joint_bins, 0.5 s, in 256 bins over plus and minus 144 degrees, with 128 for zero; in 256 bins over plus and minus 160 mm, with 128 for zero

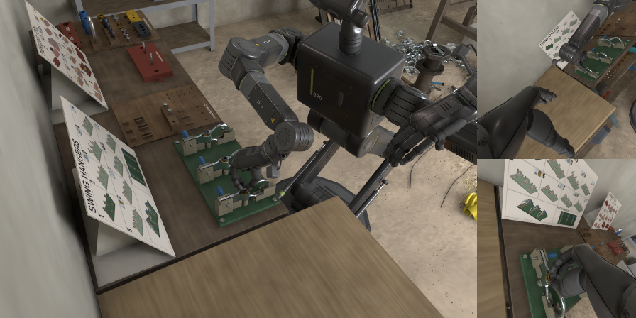R joints 119 -11 -102 69 87 -109 135, 522 65 81, 1 0 -100, 48 -88 0, 5, tips 15 38 124, 24 59 125, 6 56 125, -10 42 56, -22 42 51. L joints 127 80 -54 108 114 -109 12, 327 366 312, 0 0 -100, -87 49 0, 96, tips 15 12 123, 21 -106 124, 4 -106 125, -13 -107 122, -28 -104 102. Torso joints 171. Base. Camera 999 546 861, -48 -52 -71, -75 67 2

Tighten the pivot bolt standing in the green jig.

128 123 123 116 137 125 136 0 128 128 128 128 128 128 128 128 128 128 128 128 128 128 128 128 128 128 128 128 128 128 255 128 128 128 128 128 128 128 128 128 128 128 128 128 128 128 128 128 128 128
